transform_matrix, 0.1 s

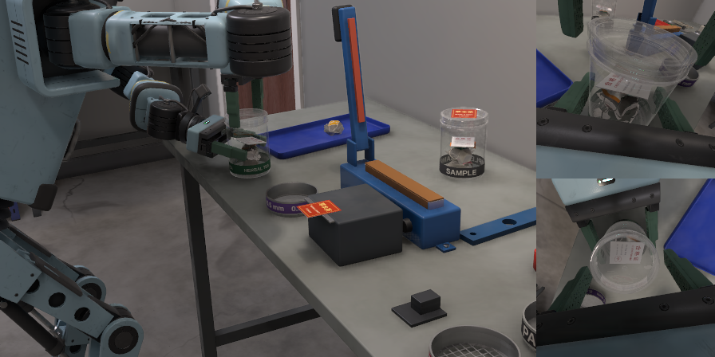R 387 -253 124, -2 -1 -100, 84 54 -2, 99. L 388 -258 54, 51 -83 -20, -85 -52 1, 81. Base. Camera -311 -1431 527, 49 79 -37, 83 -55 -6
right matrix: -0.543 0.840 -0.017 0.387 0.840 0.543 -0.006 -0.253 0.005 -0.017 -1.000 0.124; gripper: 0.099
left matrix: 0.114 -0.852 0.511 0.388 -0.170 -0.524 -0.835 -0.258 0.979 0.008 -0.204 0.054; gripper: 0.081
base: 0.000 0.000 0.000

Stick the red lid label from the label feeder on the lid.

right matrix: -0.542 0.840 -0.017 0.386 0.840 0.542 -0.006 -0.253 0.005 -0.017 -1.000 0.129
left matrix: 0.115 -0.853 0.508 0.388 -0.169 -0.521 -0.837 -0.258 0.979 0.010 -0.204 0.054; gripper: 0.075
